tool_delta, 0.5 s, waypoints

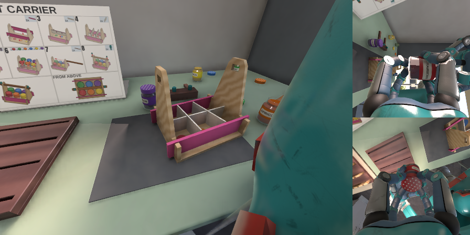R -221 -93 132, -3 100 -3, 61 0 -79, 35, tips 0 -23 122, 24 0 121, 0 26 123, -25 0 122. L -219 -33 134, 54 1 84, -60 -71 39, 34, tips 0 34 122, 13 0 117, 0 -13 116, -35 0 121. Base. Head -49 38. Camera 183, 0 61 79, 100 0 0

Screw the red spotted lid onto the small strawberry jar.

R500500498499501494485t500531479i459503468m499455464r543502466 L502501499498502500508t500505500i505500501m500496501r495500501 B500500500
